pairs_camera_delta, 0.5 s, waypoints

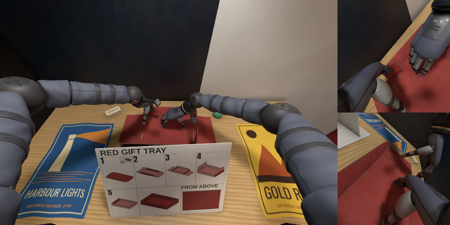R 26 75 765, -1 65 76, -100 -6 4, 96, tips 15 -12 123, 22 106 124, 4 106 125, -13 107 122, -28 104 102. L -114 20 747, -5 77 63, -27 60 -75, 96, tips 15 12 123, 21 -104 125, 4 -106 126, -13 -107 122, -28 -104 102. Base. Head 0 49. Camera 1441, 0 -66 -75

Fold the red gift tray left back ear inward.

R: position x=+0 y=+7 z=+7 rotation rx=-0.8 ry=+1.5 rz=-1.3 grip=-1 index index_x=+0 index_y=+0 index_z=+0 middle middle_x=-2 middle_y=+4 middle_z=+1 ring ring_x=+0 ring_y=+0 ring_z=+0 little little_x=+0 little_y=+0 little_z=+0 | L: position x=+6 y=+2 z=+11 rotation rx=+0.0 ry=+0.1 rz=-0.1 thumb thumb_x=+0 thumb_y=-1 thumb_z=+0 index index_x=+0 index_y=-5 index_z=-2 middle middle_x=+0 middle_y=+1 middle_z=-1 | base forward=+0 left=+0 turn_left=+0.0 | head pan=+0.0 tilt=+0.2
